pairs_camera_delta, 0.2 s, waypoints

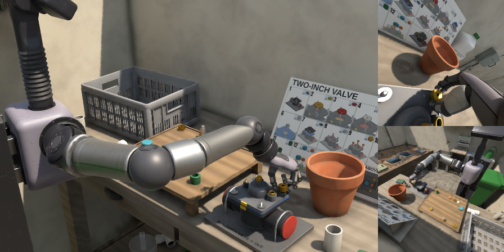R 246 158 1167, 4 90 43, 100 -7 5, 22, tips 12 22 104, 21 56 105, 6 56 105, -8 34 55. Base. Camera 768, -4 -91 -42

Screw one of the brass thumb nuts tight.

position x=-1 y=+0 z=+0 rotation rx=+0.9 ry=+19.7 rz=+9.6 grip=-15 thumb thumb_x=+0 thumb_y=+5 thumb_z=-1 index index_x=-1 index_y=-4 index_z=-1 middle middle_x=+0 middle_y=-2 middle_z=-1 ring ring_x=+0 ring_y=+0 ring_z=+0 | base forward=+1 left=+0 turn_left=+0.0
